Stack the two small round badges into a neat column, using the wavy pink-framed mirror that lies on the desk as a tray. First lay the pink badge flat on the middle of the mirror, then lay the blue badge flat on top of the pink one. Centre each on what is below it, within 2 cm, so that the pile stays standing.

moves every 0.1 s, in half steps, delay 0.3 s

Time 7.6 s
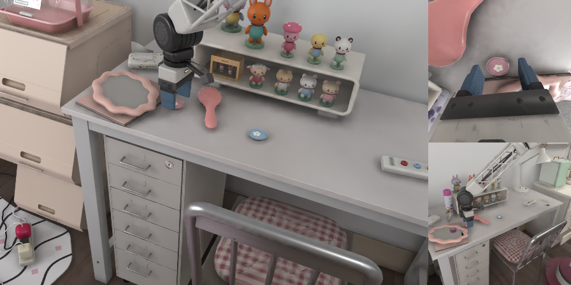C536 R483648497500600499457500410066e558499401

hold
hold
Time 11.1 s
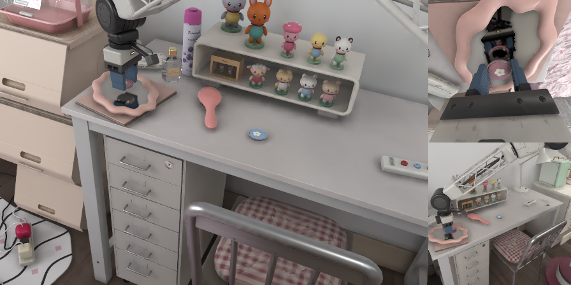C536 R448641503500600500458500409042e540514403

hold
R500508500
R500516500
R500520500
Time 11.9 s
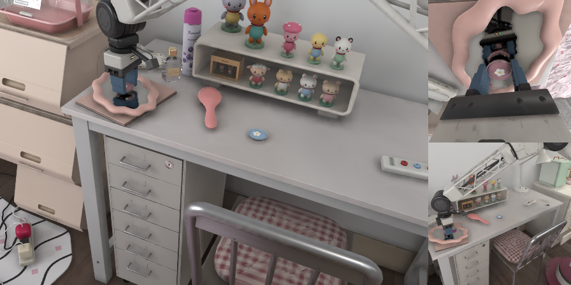C536 R448645503500600500458500409042e540516404

hold
hold
hold
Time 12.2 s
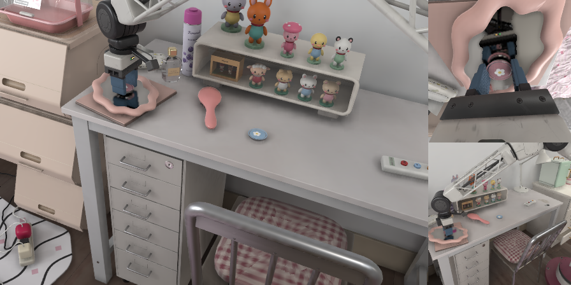C536 R448645503500600500458500409042e540516404

hold
hold
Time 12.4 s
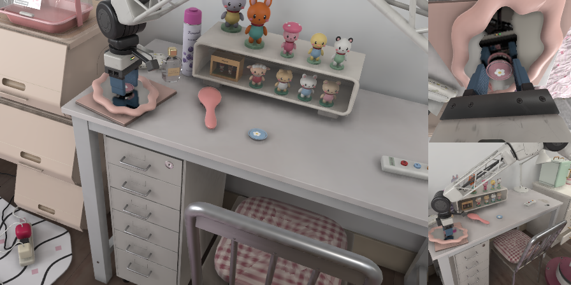C536 R448645503500600500458500409063e540516404

hold
R501484502
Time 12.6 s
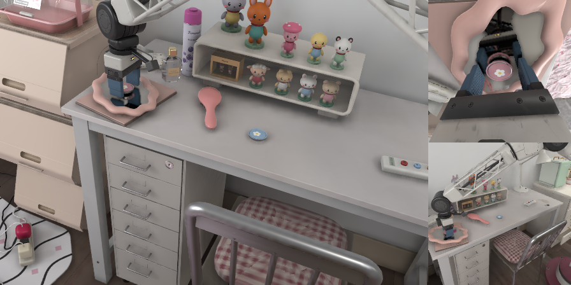C536 R448645503500600500458500409066e540516404

R508468497
R535456487
R565462472
R589474464
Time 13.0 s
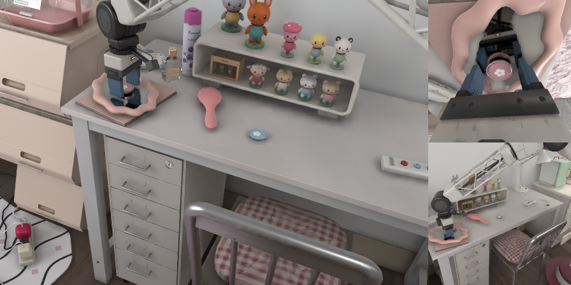C536 R448643503500600500458500409066e541514404

R600490460
R606500458
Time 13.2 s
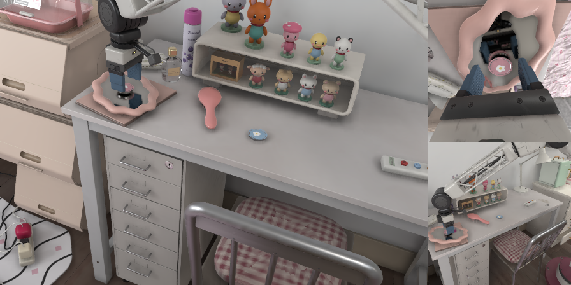C536 R455638500500600500458500409066e545507401

R604498459
R604500459
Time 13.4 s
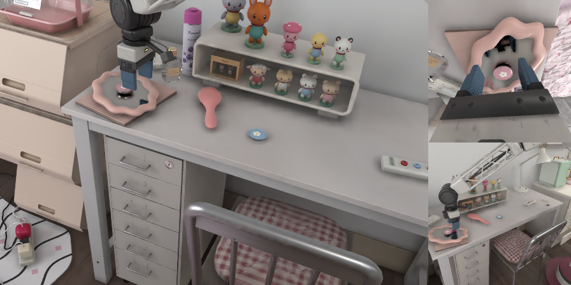C536 R463636497500600500458500409066e551500398

R603498457
R603500457
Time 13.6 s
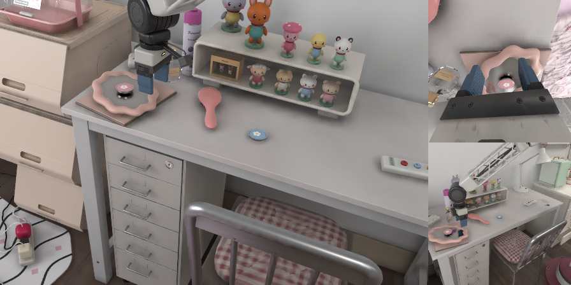C536 R474636493500600500458500409066e557494395

R604500459
R604502459
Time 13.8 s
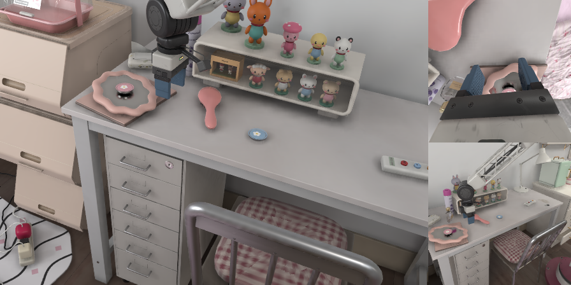C536 R485636488500600500458500409066e563488391

R604498459
R604498459e552456474
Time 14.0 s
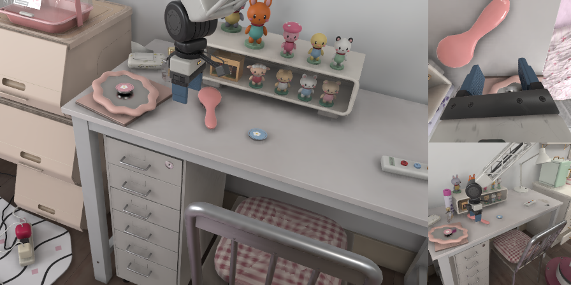C536 R496636484500600500458500409066e570484388

R603502457
R602508458
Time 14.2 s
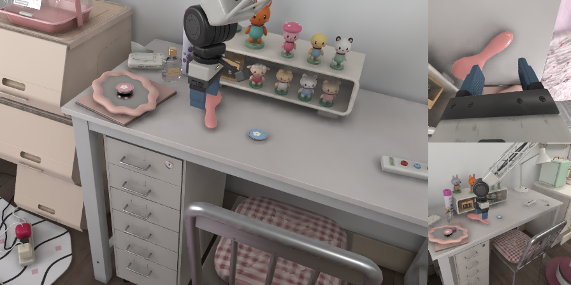C536 R507636480500600500458500409066e576479385

R595516463
R573536472
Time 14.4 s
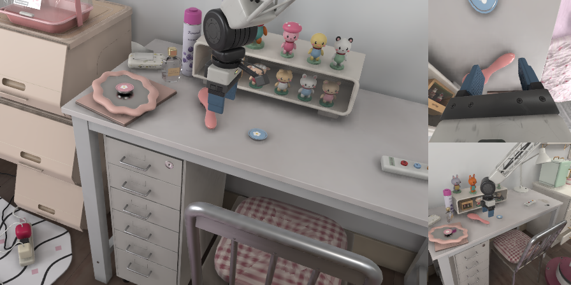C536 R518636475500600500458500409066e581475383

R543552482
R521550491
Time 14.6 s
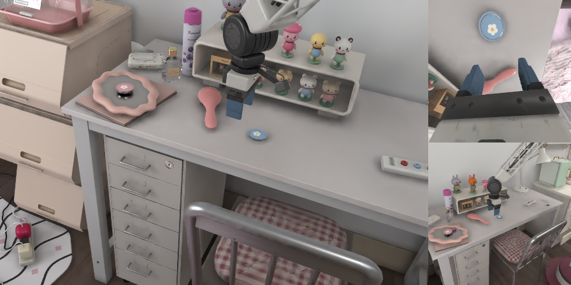C536 R529637471500600500458500409066e586472380

R507534496
R500516500
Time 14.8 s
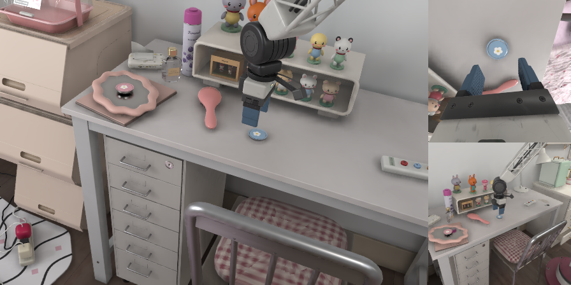C536 R536643468500600500458500409066e587473382

hold
hold
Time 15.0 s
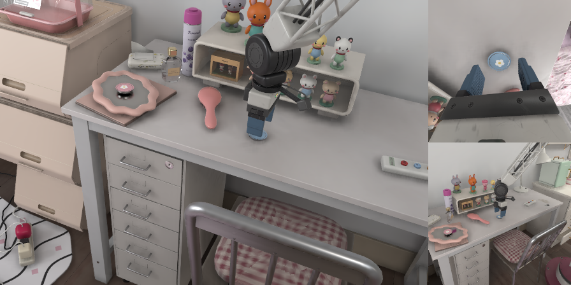C536 R537647467500600500458500409066e586475383

hold
hold
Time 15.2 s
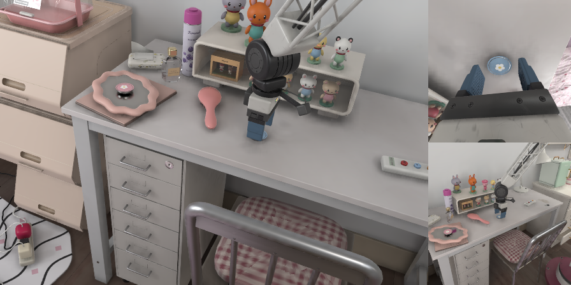C536 R537648467500600500458500409066e586475384

R498510501
R497520502
R497520502
R498514501
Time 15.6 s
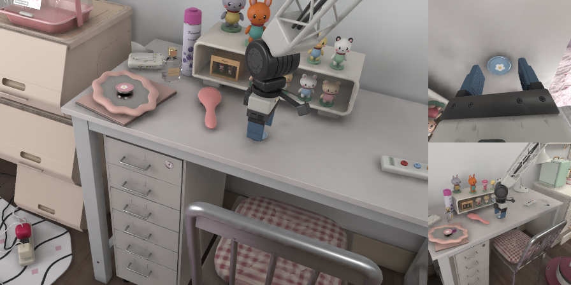C536 R537648467500600500458500409066e586476384

hold
hold
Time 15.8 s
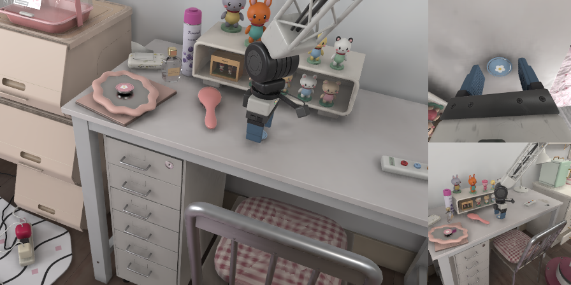C536 R537650468500600500458500409066e585477386

R500500500500500500471
hold
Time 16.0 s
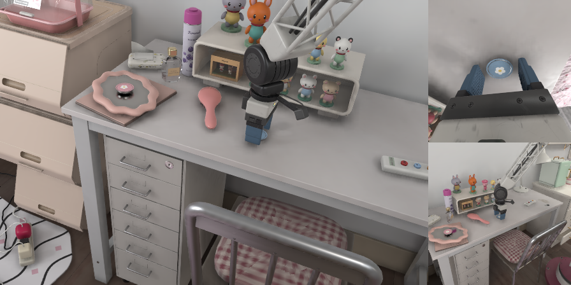C536 R536652468500600500458500409066e585477386

hold
hold
hold
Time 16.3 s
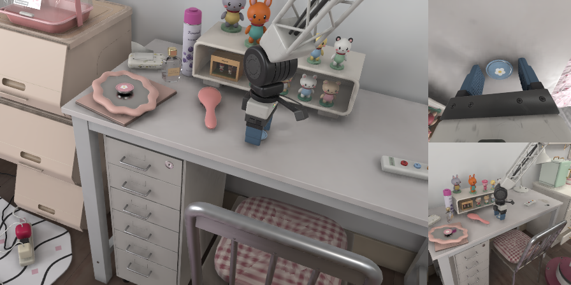C536 R536652468500600500458500409066e585477386

hold
R500498500
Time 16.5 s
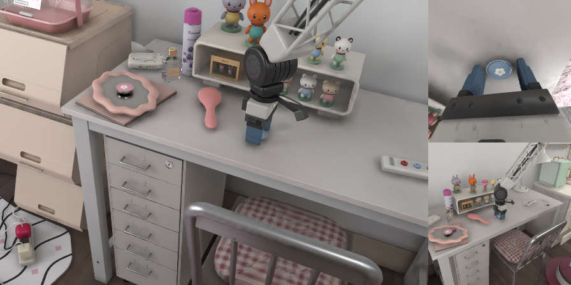C536 R536652468500600500458500409047e585477386

R500484500500500500495
R498466501
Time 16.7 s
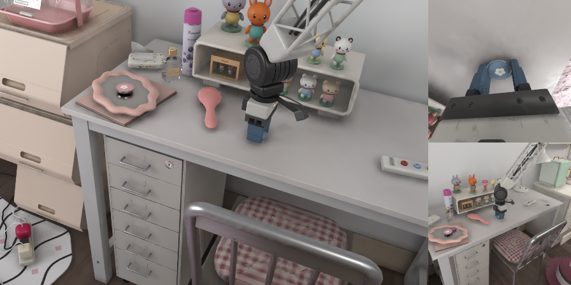C536 R536652468500600500458500409042e585477386

R485440507
R468424513
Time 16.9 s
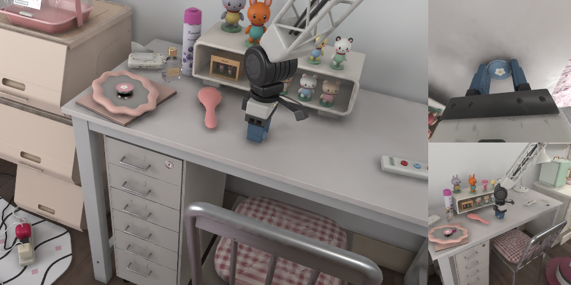C536 R536651468500600500458500409041e585477385

R438436526
R413466535
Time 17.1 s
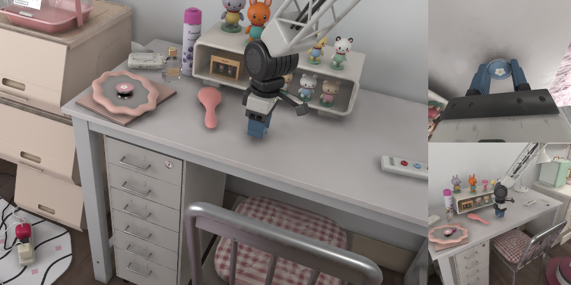C536 R534643469500600500458500409041e586474383

R400490540
R396496541
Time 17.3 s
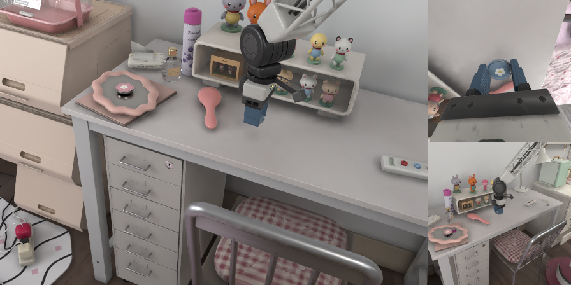C536 R529637471500600500458500409041e586472380

R397502540
R396500541
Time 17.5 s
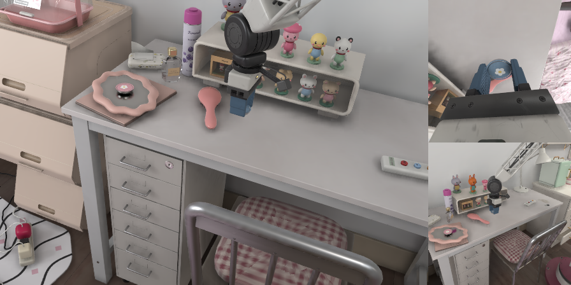C536 R519636475500600499458500409041e580475383

R397502543
R396502541
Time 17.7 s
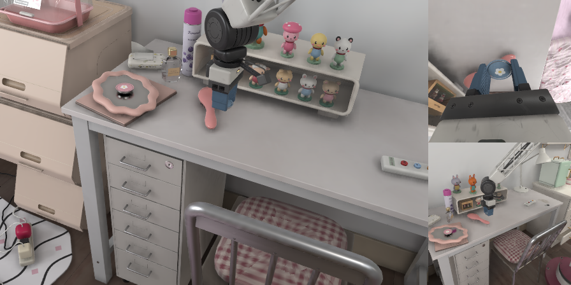C536 R508636479500600499458500409041e574479386

R397500543
R396498541
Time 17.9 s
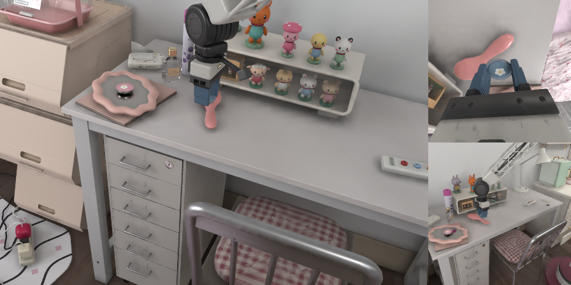C536 R494636485500600499458499409041e568484389

R397502543
R396500541
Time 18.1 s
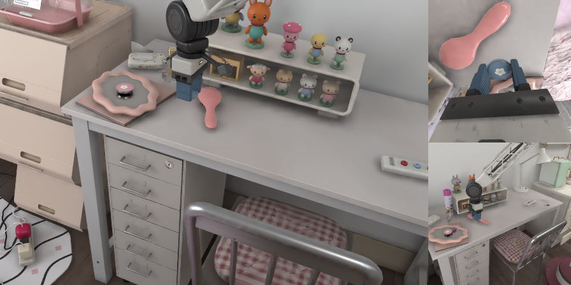C536 R486636488500600499458499409041e562489392

R396500541
R400502540
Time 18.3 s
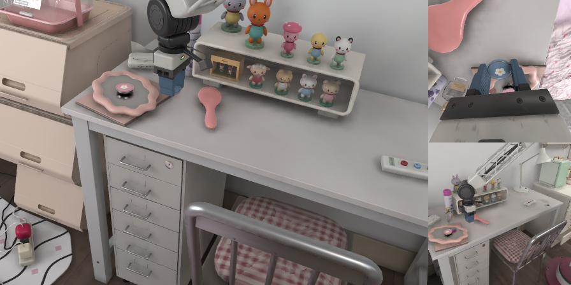C536 R475636492500600499458500409041e556494395

R411508536
R427514530
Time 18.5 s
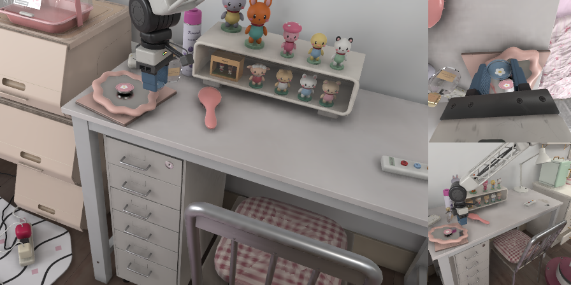C536 R464636497500600499458499409041e550501398

R455518519
R479522509
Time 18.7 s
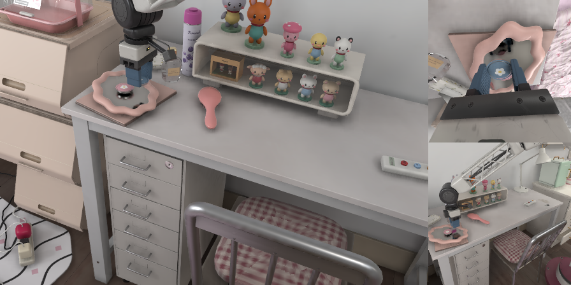C536 R452637501500600499458499409041e545507401

hold
R500506500
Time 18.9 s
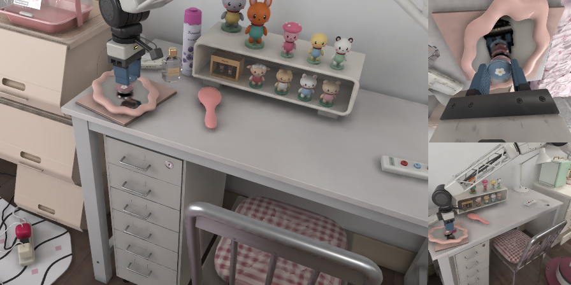C536 R448639503500600499458500409041e541512403

hold
hold
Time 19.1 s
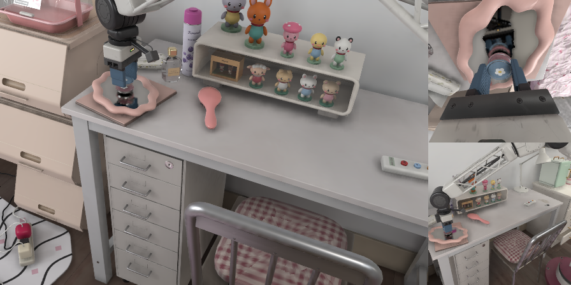C536 R448640503500600499458500409041e540513403

hold
R500508500
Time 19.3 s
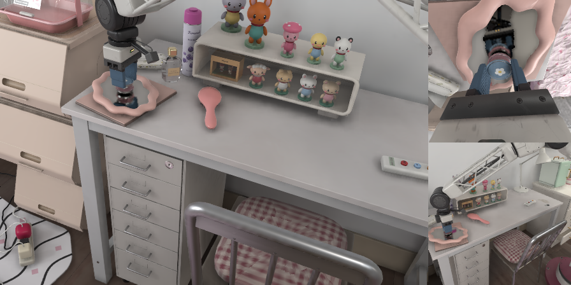C536 R448640503500600500458500409041e540513403

R499516498
R499516498
R500510500
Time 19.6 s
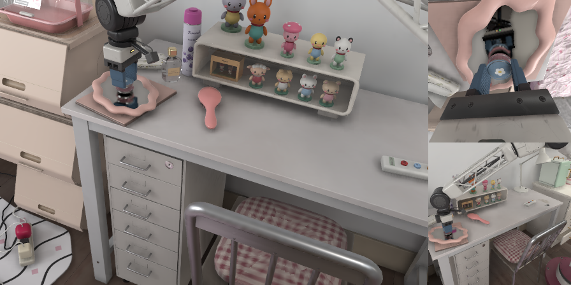C536 R448640503500600500458500409041e540513403

R500506500
R500504500500500500525
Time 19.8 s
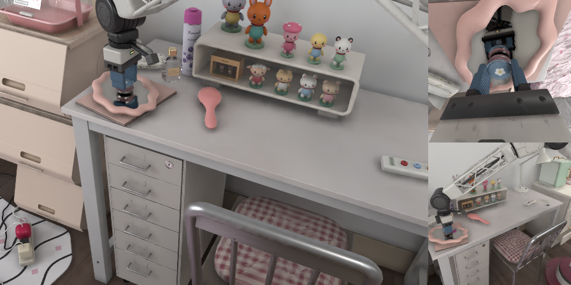C536 R448642503500600499458500409041e540514404

hold
hold
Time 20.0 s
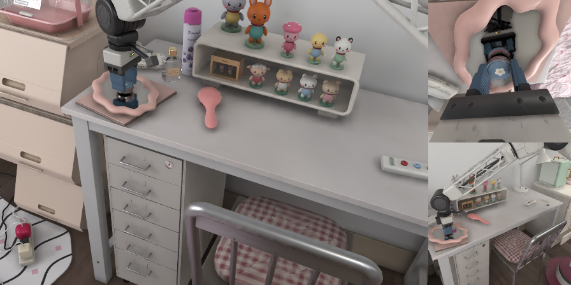C536 R448643503500600500458500409041e540515404

hold
hold
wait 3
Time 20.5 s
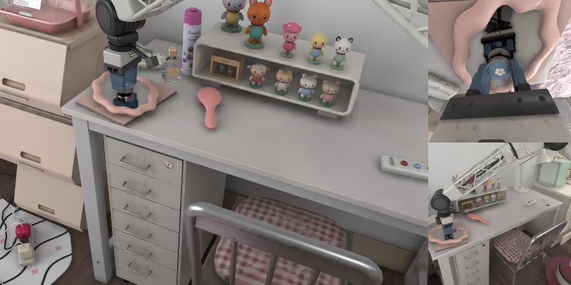C536 R448643503500600500458500409041e540515404

hold
hold
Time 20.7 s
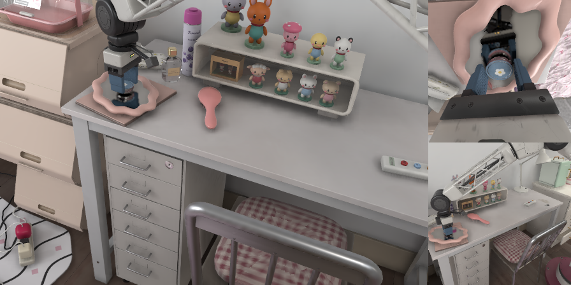C536 R448643503500600500458500409066e540515404

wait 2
R500486500
R502466499
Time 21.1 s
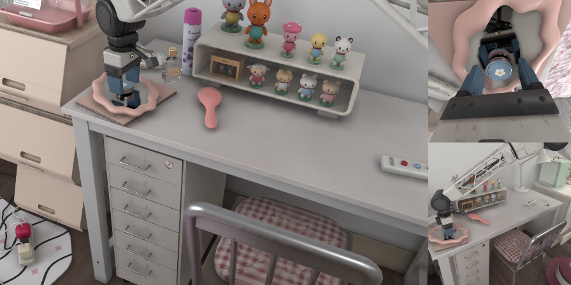C536 R448643503500600500458500409066e540515404

R506438494
R511420488
R517418482
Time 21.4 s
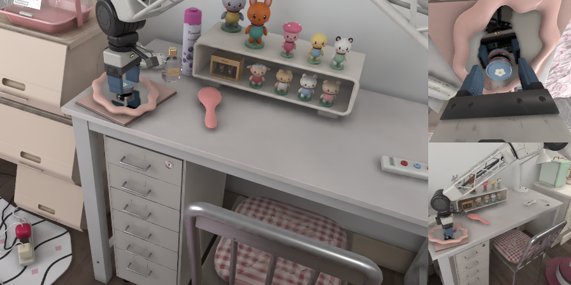C536 R448641503500600500458500409066e541513403

R521432477
R518456479
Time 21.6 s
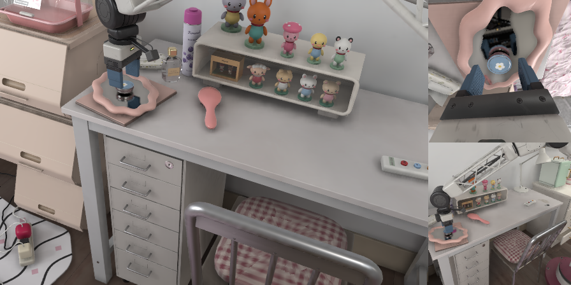C536 R449634502500600500458500409066e543508401

R512474485
R507488493
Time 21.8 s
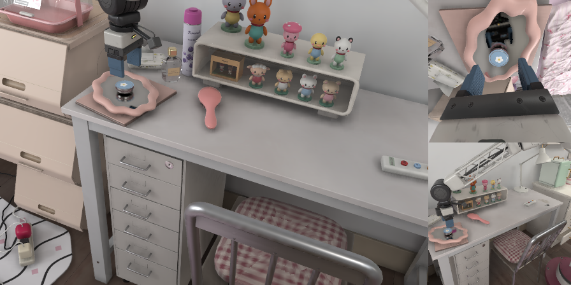C536 R451624499500600500458500409066e546503398

hold
hold
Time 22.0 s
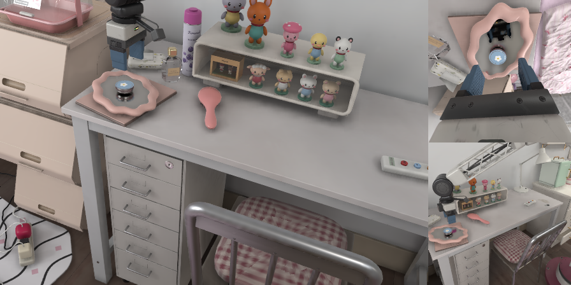C536 R452622498500600500458500409066e547500396

hold
hold
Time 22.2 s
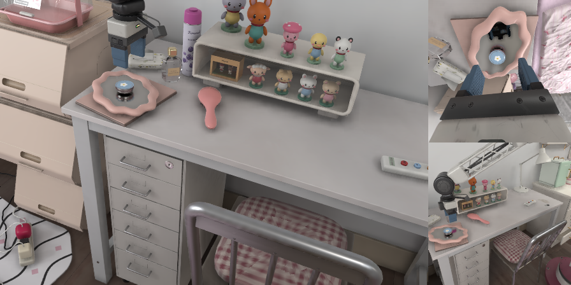C536 R453621498500600500458500409066e548499396

hold
hold
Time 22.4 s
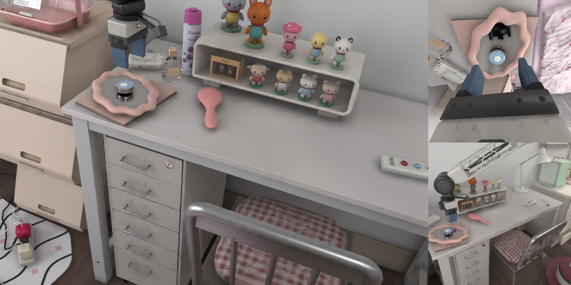C536 R453621498500600500458500409066e548499396

hold
hold
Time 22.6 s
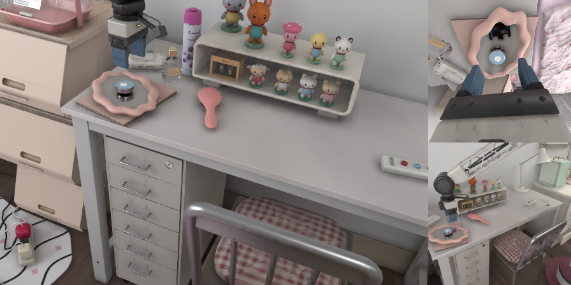C536 R453621498500600500458500409066e548499396

hold
hold
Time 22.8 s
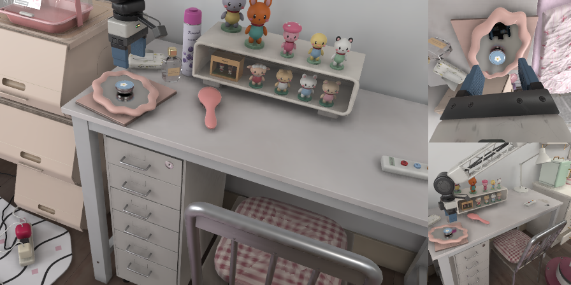C536 R453621498500600500458500409066e548499396

hold
hold
